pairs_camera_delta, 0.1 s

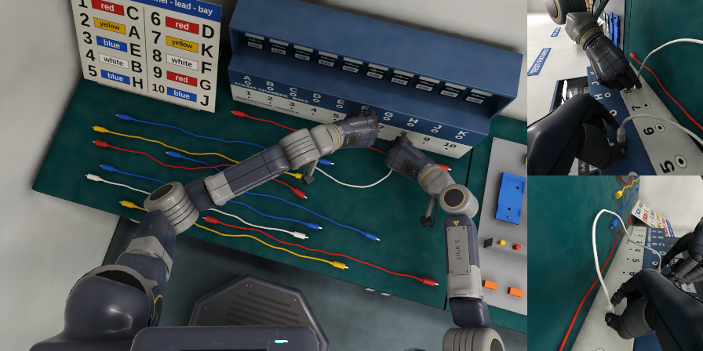R 345 -78 1162, 19 -57 80, -96 -26 5, 0, tips 15 36 124, 18 58 126, 6 45 63, -10 43 56, -22 42 51. L 232 -135 1093, 25 -59 77, -96 -25 12, 13, tips 15 -27 124, 15 -66 125, 7 -44 74, -10 -40 66, -22 -39 59. Base. Camera 1148, -1 -28 -96

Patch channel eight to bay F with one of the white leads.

R: position x=+2 y=-4 z=+1 rotation rx=+0.1 ry=+0.0 rz=+0.0 thumb thumb_x=+5 thumb_y=+31 thumb_z=-15 index index_x=+4 index_y=-32 index_z=-17 middle middle_x=+0 middle_y=+0 middle_z=+0 ring ring_x=+0 ring_y=+0 ring_z=+0 little little_x=+0 little_y=+0 little_z=+0 | L: position x=+0 y=+0 z=+0 grip=+1 thumb thumb_x=+0 thumb_y=+0 thumb_z=+0 index index_x=+0 index_y=+0 index_z=+0 middle middle_x=+0 middle_y=+0 middle_z=+0 ring ring_x=+0 ring_y=+0 ring_z=+0 little little_x=+0 little_y=+0 little_z=+0
